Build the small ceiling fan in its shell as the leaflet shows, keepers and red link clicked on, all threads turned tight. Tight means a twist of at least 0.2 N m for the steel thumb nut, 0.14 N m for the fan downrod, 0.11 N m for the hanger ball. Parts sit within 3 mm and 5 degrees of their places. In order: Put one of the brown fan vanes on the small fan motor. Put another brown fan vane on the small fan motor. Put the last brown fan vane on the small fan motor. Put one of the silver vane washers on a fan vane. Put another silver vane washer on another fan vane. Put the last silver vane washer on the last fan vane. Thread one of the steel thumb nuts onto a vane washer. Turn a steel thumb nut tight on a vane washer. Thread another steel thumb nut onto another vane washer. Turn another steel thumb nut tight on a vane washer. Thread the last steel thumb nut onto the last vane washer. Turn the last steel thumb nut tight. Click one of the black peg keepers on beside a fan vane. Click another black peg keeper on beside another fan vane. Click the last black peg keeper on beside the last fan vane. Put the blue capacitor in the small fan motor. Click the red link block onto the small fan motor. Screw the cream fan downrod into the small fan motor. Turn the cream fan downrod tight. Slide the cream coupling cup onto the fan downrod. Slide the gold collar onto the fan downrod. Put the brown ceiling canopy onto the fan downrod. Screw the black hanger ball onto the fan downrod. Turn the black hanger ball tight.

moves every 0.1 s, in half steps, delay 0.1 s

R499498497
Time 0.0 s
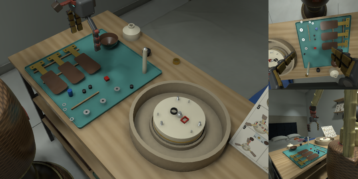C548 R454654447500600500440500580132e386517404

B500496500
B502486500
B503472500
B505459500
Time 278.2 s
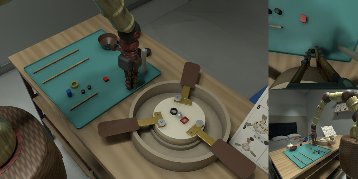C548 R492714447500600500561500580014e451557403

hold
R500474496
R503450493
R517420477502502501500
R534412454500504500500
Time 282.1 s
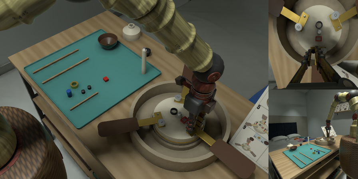C548 R545694379500600500572500569014e472550361

R498502499
R498504499
R496506500
R496508500
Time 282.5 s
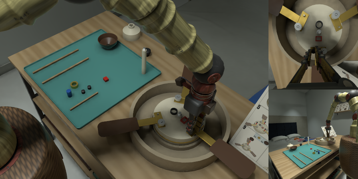C548 R545695379500600500572500569014e472551361

R497510501
hold
hold
hold
R498504499
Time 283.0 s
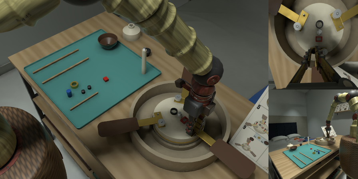C548 R545697379500600500572500569014e473552362

R498508499
R497512501
R497516501
hold
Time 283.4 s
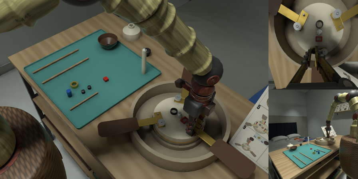C548 R545697379500600500572500569014e474552362

hold
hold
R496510500
R496504500
R496500500
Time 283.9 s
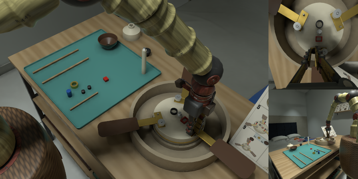C548 R545697379500600500572500569013e474553362

hold
hold
hold
hold
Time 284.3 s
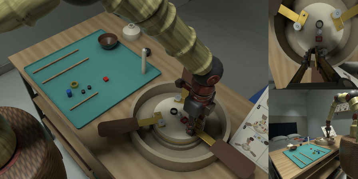C548 R545697379500600500572500569014e473552362

R497496501
R497494501
hold
hold
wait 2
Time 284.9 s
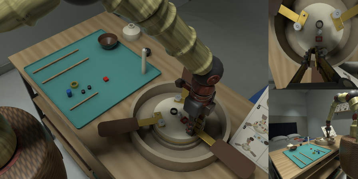C548 R545697379500600500572500569014e473552362

hold
R498498499
R498500499
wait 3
R496498500500500500511
hold
hold
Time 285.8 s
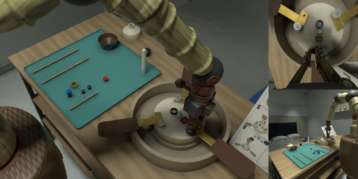C548 R545697379500600500572500569014e473552362

hold
R497498501
hold
hold
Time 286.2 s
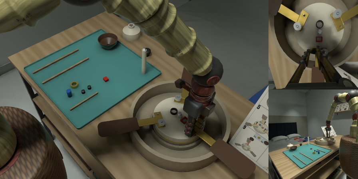C548 R545697379500600500572500569025e473552362

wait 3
R498488499
R498478499
R497474501
R496480500
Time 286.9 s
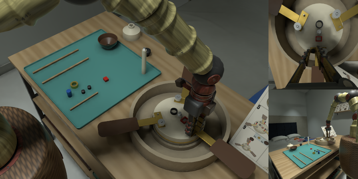C548 R545695379500600500572500569025e473551361

R496488500
hold
hold
R497496501500500500475
hold
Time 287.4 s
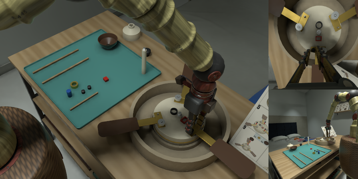C548 R545693379500600500572500569025e472550361

hold
hold
hold
hold
hold
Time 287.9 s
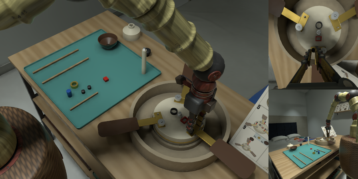C548 R545693379500600500572500569010e472550361

hold
R498498499
R501498503
R502502505
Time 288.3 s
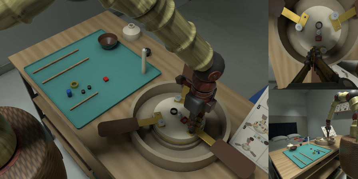C548 R545693379500600500572500569000e472550361

R502508505
R497516501
R498518499
R496522498
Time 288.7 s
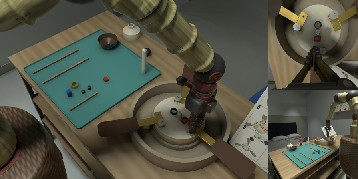C548 R546695380500600500572500569000e473551362

R496530500
R496536500
hold
R496536498
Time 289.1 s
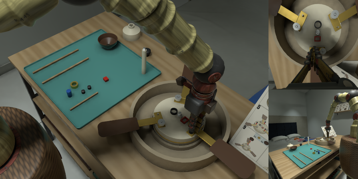C548 R546695380500600500572499569000e474552362

hold
hold
hold
R495520498
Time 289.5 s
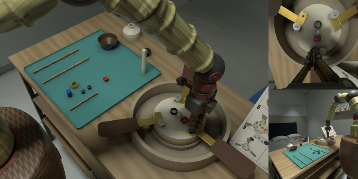C548 R546695380500600500572500569000e474553362

R495506498
R496494498
R495484498
R495484498
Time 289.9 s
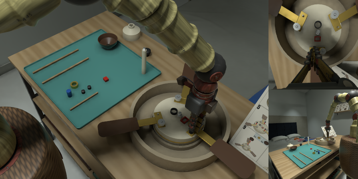C548 R546695380499600500572501569000e474552362

R494486499
hold
R497496501
R498498499500500500525
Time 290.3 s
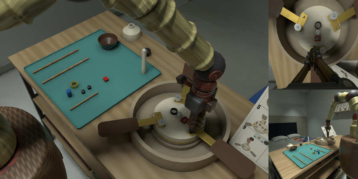C548 R546693380500600500572500569000e472550362

hold
hold
hold
hold
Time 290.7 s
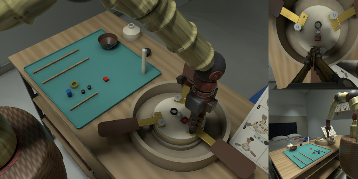C548 R546694380500600500572500569001e472550362

hold
hold
hold
hold
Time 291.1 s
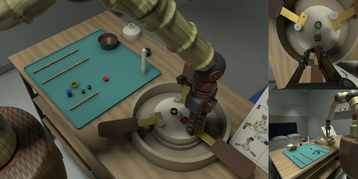C548 R546694380500600500572500569025e472550362

R495504498
R493510497
R493514497
R496512498
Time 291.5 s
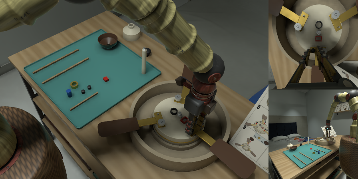C548 R545695379500600500572500569025e473551361

R496508498
hold
R497496501
hold
R497496501498500499475
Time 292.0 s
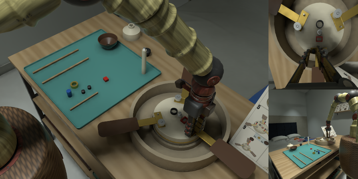C548 R545697379500600500572500569025e473552362

hold
hold
hold
hold
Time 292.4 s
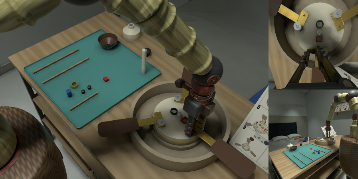C548 R545697379500600500572500569025e473552362

hold
hold
hold
hold
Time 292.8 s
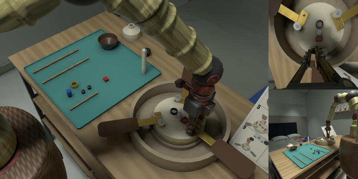C548 R545697379500600500572500569014e473552362

hold
R497494501
hold
R497492501
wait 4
R497492501502500501511
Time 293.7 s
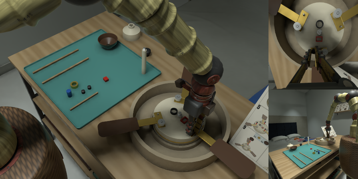C548 R545697379500600499572500569014e473552362

hold
hold
hold
hold
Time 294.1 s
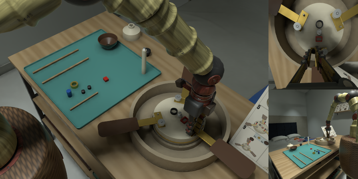C548 R545697379500600500572500569018e473552362

R496500498
hold
hold
hold
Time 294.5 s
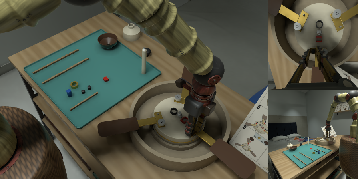C548 R545697379499600500572500569025e473552362

R495472502
R486450507499502497503
R454450530499510497500
R412472555500516500500
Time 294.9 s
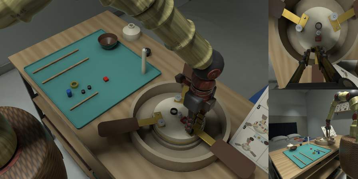C548 R544691380501600500573500568025e471549361

R392492572499520502500
R387502577500522500500
R385510578501524503500
R383508577501524503500
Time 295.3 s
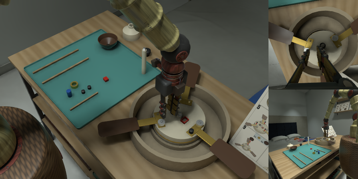C548 R522690395501600499582500557028e459541368

R384508576502524501500
R386506576502524501500
R384508576502524501500
R385508578501522503500
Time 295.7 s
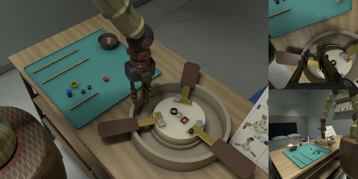C548 R499692411501600499591500541028e448538376

R385510578501522503500
R386508576503524503500
R386506576504524502500
R386506576504524502500
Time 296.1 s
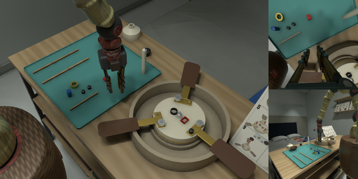C548 R475694427501600499597500526028e437536385

R386508576501522503500
R389514573501522503500
R410532561503518503500
R436550542504514502500
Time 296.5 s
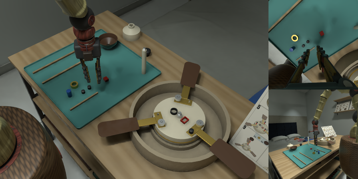C548 R452697443501600499599499510028e426537394

R467550520
R490538507
R500520500
hold
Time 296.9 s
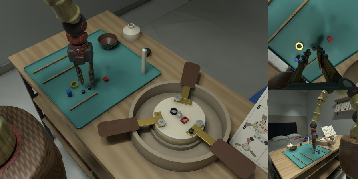C548 R446707447501600500600499506028e424544403

hold
hold
hold
hold
R502496496
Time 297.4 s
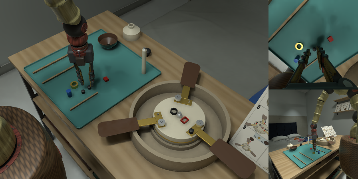C548 R446707447500600500600500506028e424544403

R502496495
hold
hold
R501498498
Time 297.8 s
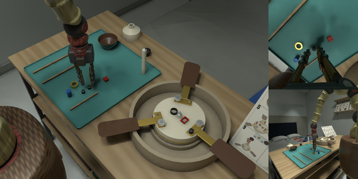C548 R446707447500600500600500506028e424544403

hold
hold
R499496497
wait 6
R503504497
R505512498
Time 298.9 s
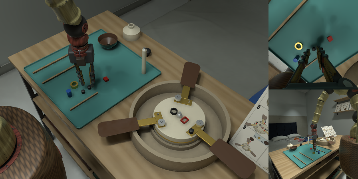C548 R446707447500600500600500506028e424544403

R503520497
R501522498
R501518498500500500500
R501514498
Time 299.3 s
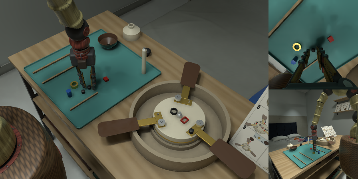C548 R447711447500600500600500506028e426547405

hold
hold
R499496497
hold
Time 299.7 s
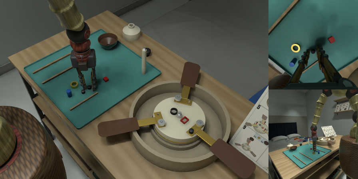C548 R447714447500600500600500506028e427549407

hold
hold
R499496497500500500472
hold
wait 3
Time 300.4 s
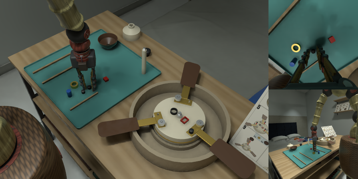C548 R447714447500600500600500506026e427549407

hold
hold
hold
hold
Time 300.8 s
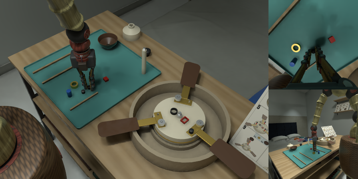C548 R447714447500600500600500506014e427549407

hold
R503472497
R511446494
R542424484500498500500
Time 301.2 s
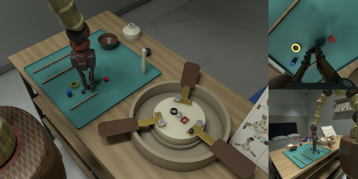C548 R447712447500600500600500506014e426548406

R576424470500496500500
R608442462500494500500
R626466457500492500500
R634480454498492499500
